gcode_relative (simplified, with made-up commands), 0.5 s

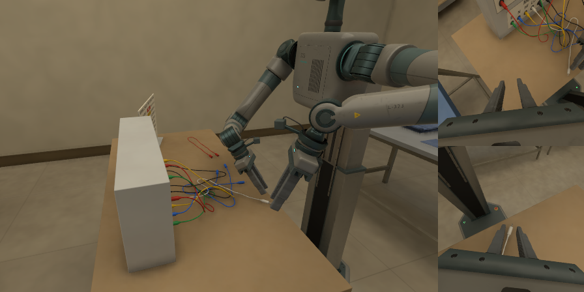R 359 109 67, -46 34 -82, 60 80 0, 30. L 496 413 245, 29 -18 -94, -51 -86 0, 34. Base. Camera 826 902 646, -30 -87 -40, -95 32 1

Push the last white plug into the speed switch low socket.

T1 G91 G1 X-5.7 Y2.6 Z-39.6 A0.1 B-0.2 C-9.9 S30.4
